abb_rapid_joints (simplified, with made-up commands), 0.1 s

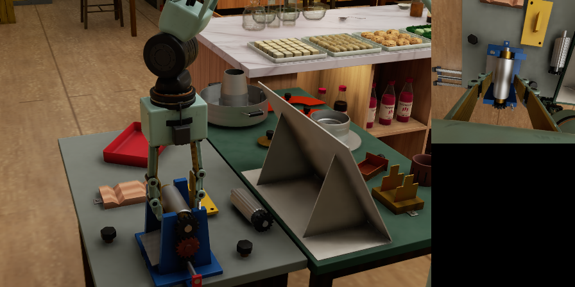R joints 38 36 120 0 24 -128, 545 -396 139, 0 0 -100, -100 0 0, 66. Torso joints 160. Base. Camera 811 558 756, -31 -85 -43, -94 34 1
MoveAbsJ [37.6,36.0,119.9,-0.1,24.4,-127.7], v10, fine, tool0;
g_MoveTo 66.1;
Set_torso [160.2];
Set_base [0.0,0.0,0.0];

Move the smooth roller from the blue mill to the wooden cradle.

MoveAbsJ [37.5,36.0,119.8,-0.2,24.7,-127.6], v10, fine, tool0;
g_MoveTo 33.1;
Set_base [0.1,0.0,0.0];
